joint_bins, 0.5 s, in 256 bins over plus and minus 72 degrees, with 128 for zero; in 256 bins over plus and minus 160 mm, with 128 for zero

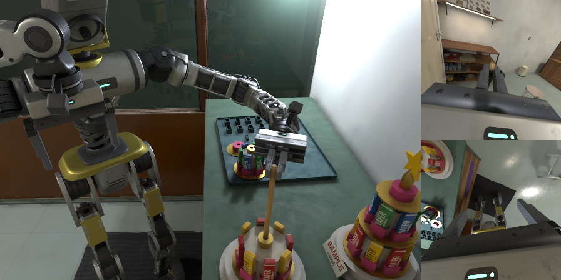R joints 126 32 -96 99 -58 98 -113, 389 -108 1220, 0 0 -100, 0 -100 0, 110. L joints 48 55 -43 90 -38 32 -73, 586 197 1149, 59 -81 0, -81 -59 0, 10. Torso joints 471. Base. Camera 887 -159 1525, -69 47 -55, 57 82 -2

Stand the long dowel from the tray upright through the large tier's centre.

128 128 128 128 128 128 128 255 115 122 133 123 130 130 114 0 128 128 128 128
